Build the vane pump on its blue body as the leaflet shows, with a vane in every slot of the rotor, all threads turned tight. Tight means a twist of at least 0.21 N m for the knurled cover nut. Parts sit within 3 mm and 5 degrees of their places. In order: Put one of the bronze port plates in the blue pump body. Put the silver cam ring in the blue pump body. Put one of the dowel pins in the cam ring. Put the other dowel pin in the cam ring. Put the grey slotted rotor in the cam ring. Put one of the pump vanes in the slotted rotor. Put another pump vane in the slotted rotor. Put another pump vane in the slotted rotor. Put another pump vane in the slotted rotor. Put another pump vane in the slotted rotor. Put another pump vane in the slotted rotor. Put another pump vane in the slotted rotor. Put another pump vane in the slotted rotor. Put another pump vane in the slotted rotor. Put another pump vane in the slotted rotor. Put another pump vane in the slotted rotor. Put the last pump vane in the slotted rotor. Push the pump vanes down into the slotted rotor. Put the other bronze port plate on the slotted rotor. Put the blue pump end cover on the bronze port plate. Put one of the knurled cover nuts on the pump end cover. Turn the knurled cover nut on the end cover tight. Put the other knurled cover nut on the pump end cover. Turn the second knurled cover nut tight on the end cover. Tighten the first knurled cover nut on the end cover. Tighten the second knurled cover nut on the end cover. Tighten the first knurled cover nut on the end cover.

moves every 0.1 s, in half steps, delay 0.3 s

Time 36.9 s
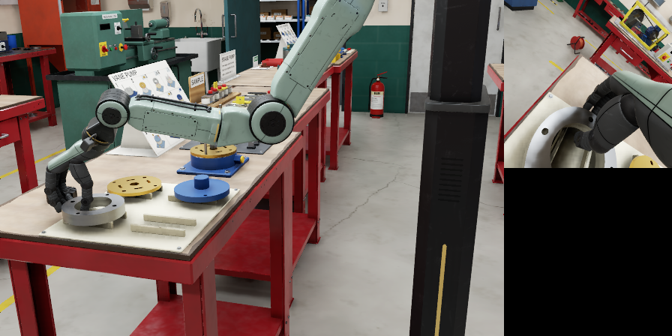C518 R399617545500600500404500529042t520526649i527586650m505587650r484587646e514570552

Rt500504500i500494500m500495500r500495500
Rt500505500i500494500m500495500r500495500
Rt500505500i500499500m500495500r500495500
Rt499500500m500495500r500495500
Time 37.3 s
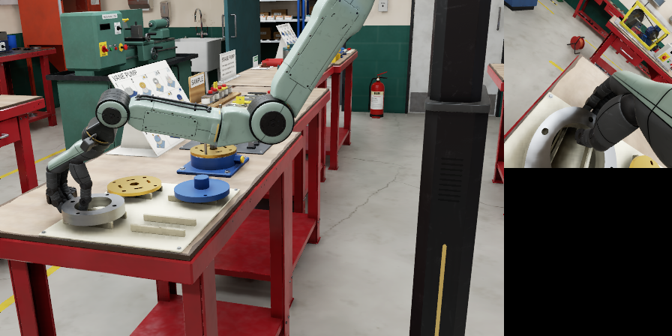C518 R399617545500600500404500529031t520530649i527579650m505581650r484581646e514570552

Rt500508498i500493498m501498499r500493500
Rt502523493i500483495m501494497
Rt504537486i500476492m501490495
Rt504540483i499475490m500488495
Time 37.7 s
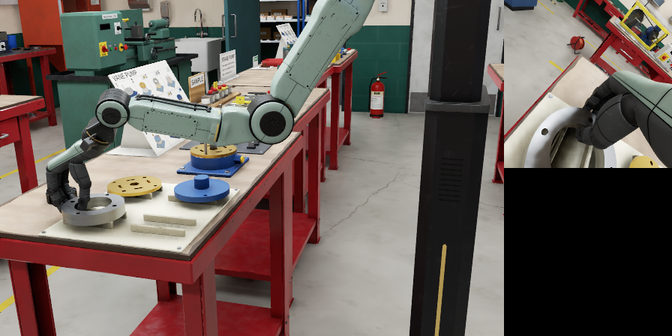C518 R398617545499600500404500529026t520532649i527578651m505577651r484575646e514570552

Rt504540483i499474490m500488495r500494498
Rr500493497
Rm501487495
Rr501494498
R500498498502500500500
R500496498502500502500
R500492498501500506500
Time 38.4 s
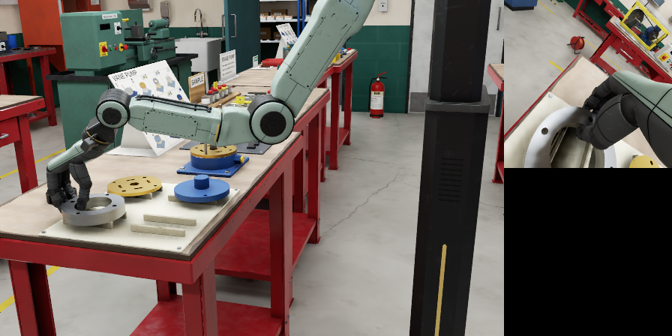C518 R399617545499600500404500529022t520535648i529576650m505576650r483570645e514570552

R502486498503500512500
R504476496505500516500
R508468497506500521500
R510466497508500525500
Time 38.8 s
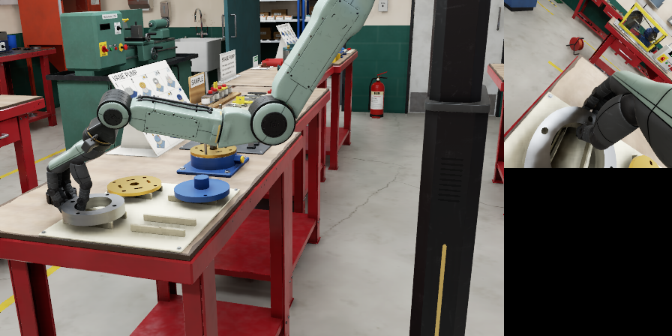C518 R399617545498600501404498529022t520535648i529576650m505576650r484570646e515571551

R512468497508500527500
R516460495508500529500
R519460494510500529500
R519466494510502527500
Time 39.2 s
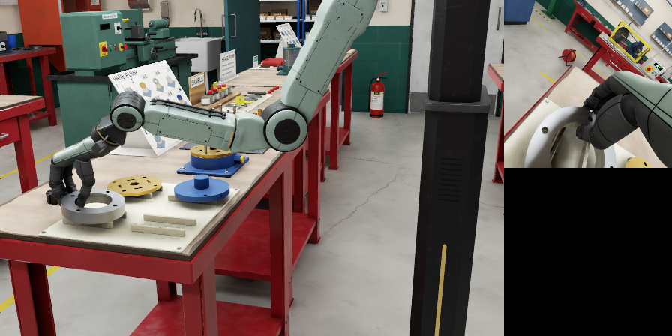C518 R399613545486599504405485528022t521535648i529576650m505577650r484570646e523575551

R519470494508502527500
R521472494508500527500
R523472494510500527500
R525474494510500527500
